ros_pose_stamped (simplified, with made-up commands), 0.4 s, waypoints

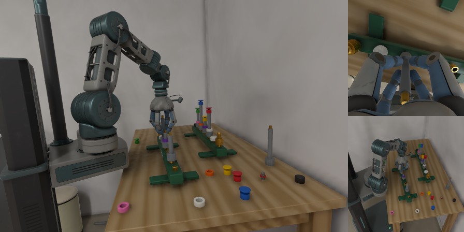R 353 -24 945, 0 0 -100, -80 -60 0, 25, tips 0 -22 157, 22 0 157, 0 21 157, -22 0 158. Base. Camera -65 -806 1150, 52 84 -16, 85 -53 -6
pose: {position: {x: 0.3532, y: -0.0240, z: 0.9451}, orientation: {x: -0.894, y: 0.448, z: 0.002, w: 0.002}}
gripper: {position: 0.0246}
thumb: {thumb_x: 0.0000, thumb_y: -0.0221, thumb_z: 0.1573}
index: {index_x: 0.0221, index_y: 0.0000, index_z: 0.1574}
middle: {middle_x: 0.0000, middle_y: 0.0215, middle_z: 0.1570}
ring: {ring_x: -0.0221, ring_y: 0.0000, ring_z: 0.1579}
base: {forward: 0.0000, left: 0.0000, turn_left: 0.000}

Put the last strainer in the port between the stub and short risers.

pose: {position: {x: 0.3537, y: -0.0243, z: 0.9850}, orientation: {x: -0.894, y: 0.448, z: 0.002, w: 0.002}}
gripper: {position: 0.0295}
thumb: {thumb_x: 0.0000, thumb_y: -0.0243, thumb_z: 0.1576}
index: {index_x: 0.0242, index_y: 0.0000, index_z: 0.1574}
middle: {middle_x: 0.0000, middle_y: 0.0246, middle_z: 0.1580}
ring: {ring_x: -0.0242, ring_y: 0.0000, ring_z: 0.1579}
